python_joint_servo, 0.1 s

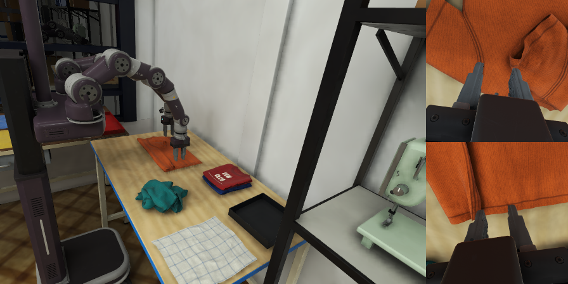R joints -6 53 45 52 0 29 -84, 506 -141 58, 1 0 -100, 100 0 1, 32. L joints -3 78 12 47 0 44 -88, 588 163 64, 0 0 -100, -100 1 0, 40. Torso joints 837. Base. Camera -83 -1191 711, 56 72 -41, 82 -57 11
right.servo_j([-0.106, 0.919, 0.788, 0.914, 0.003, 0.510, -1.463])
right.gripper.move(0.032)
left.servo_j([-0.047, 1.356, 0.205, 0.818, 0.004, 0.763, -1.537])
left.gripper.move(0.040)
torso.move(0.837)
base.move(0.000, 0.000, 0.000)

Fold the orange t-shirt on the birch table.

right.servo_j([-0.104, 0.900, 0.765, 0.915, 0.003, 0.554, -1.464])
left.servo_j([-0.047, 1.325, 0.202, 0.834, 0.004, 0.783, -1.537])
